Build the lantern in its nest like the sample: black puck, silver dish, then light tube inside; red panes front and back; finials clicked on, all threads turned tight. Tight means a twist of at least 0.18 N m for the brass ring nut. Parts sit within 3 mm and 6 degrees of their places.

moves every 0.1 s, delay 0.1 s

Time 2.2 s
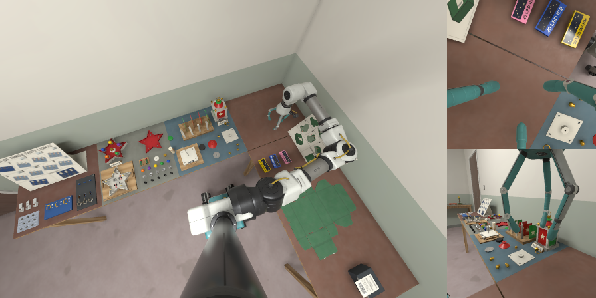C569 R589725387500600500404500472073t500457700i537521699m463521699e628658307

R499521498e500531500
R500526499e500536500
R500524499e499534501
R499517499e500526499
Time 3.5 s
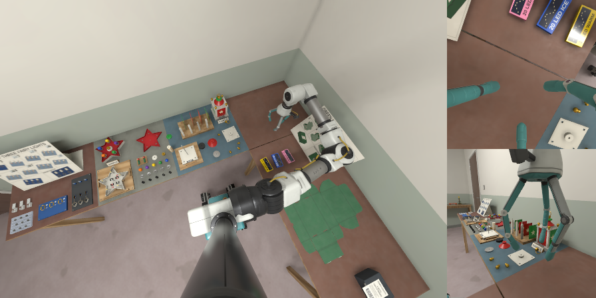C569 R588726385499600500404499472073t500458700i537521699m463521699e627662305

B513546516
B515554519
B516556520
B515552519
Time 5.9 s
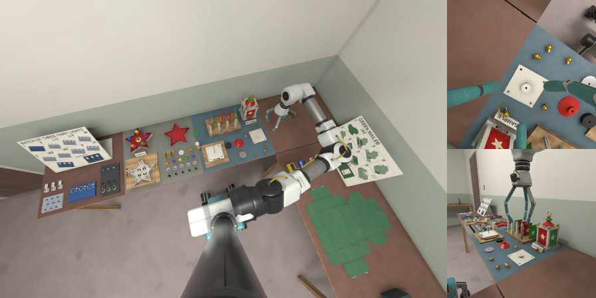C569 R584725385497600500406497466073t500458700i537521699m463521699e627663307

R447496501501480506500e488504519
R441493500501477506500e486504521
R435490499502474506500e483501525
R430487496502471506500e481497527
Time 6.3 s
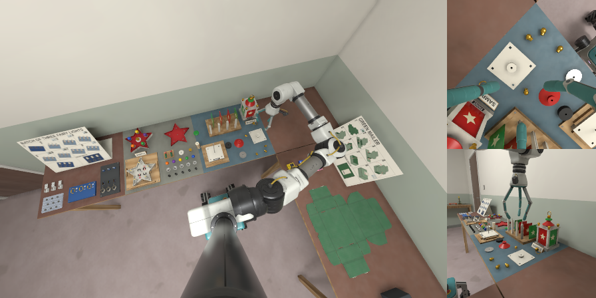C569 R566724386491600499417492445073t500458700i537521699m463521699e623664313

R428484493503469505500e479492529
R428480490503467504500e477487530
R430478487503466503500e477483529
R434476484503466502500e476478528
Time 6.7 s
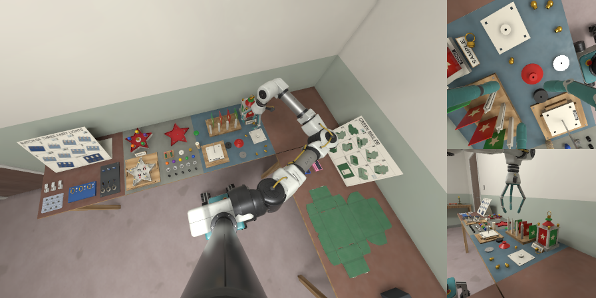C569 R542719384486599498443490418073t500458700i537521699m463521699e616662323

R439476481504467500500e474474527
R446476480504468499500e476471523
R453477478504469498500e477469521
R461479478504471497500
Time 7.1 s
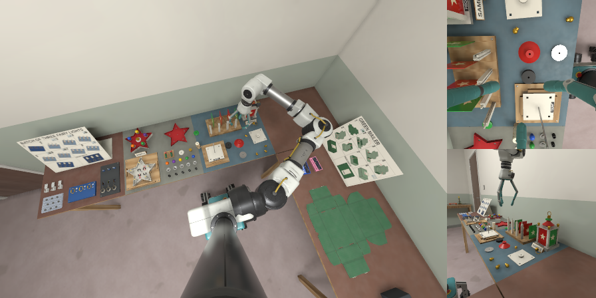C569 R522712378488599497479494402073t500458700i537521699m463521699e607654333

R468480480504473496500e479466513
R474482481503476495500e481465510
R480483483503480494500e483464507
R486486484502483495500e486470504
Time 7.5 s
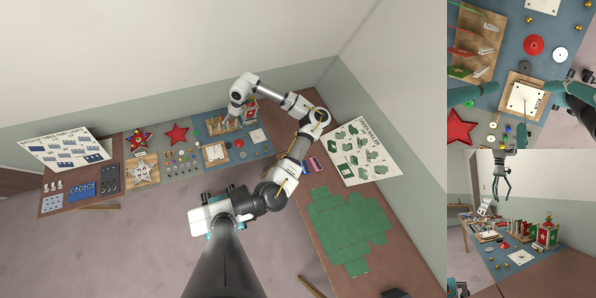C569 R512705372493600498510499400073t500458700i537521699m463521699e599642339

R491489488502486495500e490477502
R494492490501489496500e494482500
R496494493501493497500e495488500
R497496496e499493499
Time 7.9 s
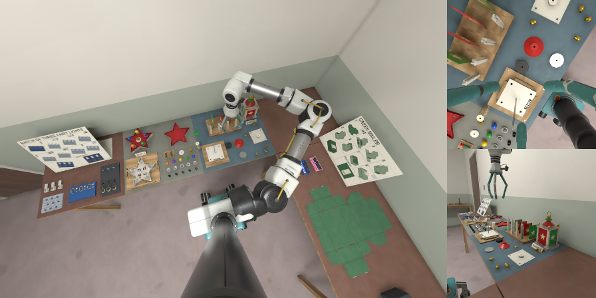C569 R510702368499600500526500403073t500458700i537521699m463521699e594633341

hold
R499498498500499500500
hold
hold
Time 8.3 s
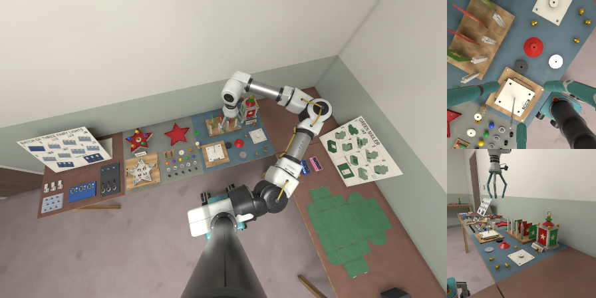C569 R509702368500600500528500404073t500458700i537521699m463521699e593631341

hold
R499501499500498500500
R499506499500494500500
R499526499500489500500
R500548499500486500500
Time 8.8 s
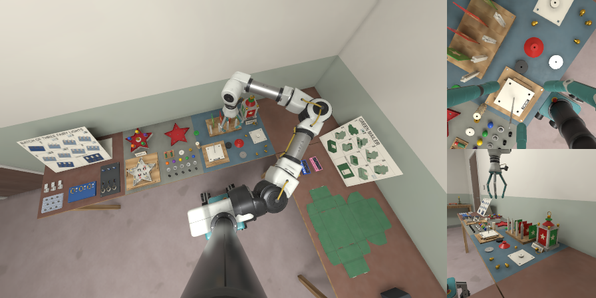C569 R509702368500600500530500405073t500458700i537521699m463521699e593631341

R501566499500483500500
R501573499500482500500e502529504
R500575499501481500500
R500576499501481500500
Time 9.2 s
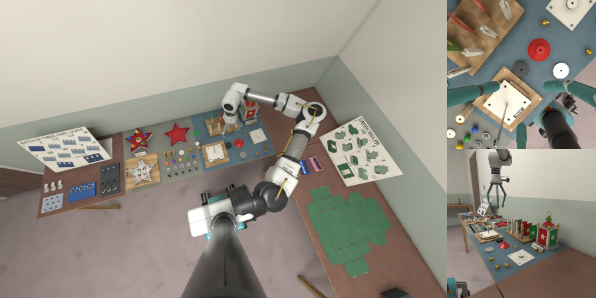C569 R510722368500600499547499412073t500458700i537521699m463521699e594639342

R500576499501481500500
R500576499500481501500
R500573499500482501500e492530505
R500569499501484500500e490529505
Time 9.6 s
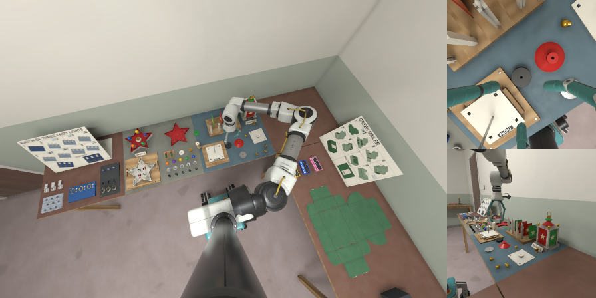C569 R510748368500600500566500425073t500458700i537521699m463521699e591650345

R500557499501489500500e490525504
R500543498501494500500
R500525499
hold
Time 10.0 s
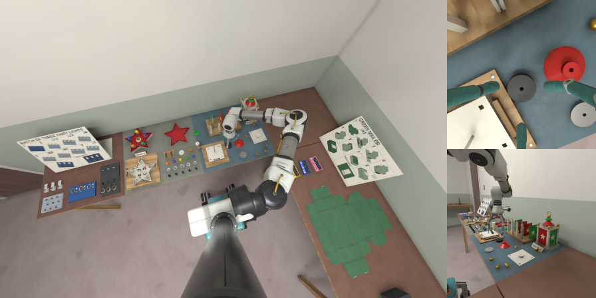C569 R510769368500600500576499435073t500458700i537521699m463521699e587659346

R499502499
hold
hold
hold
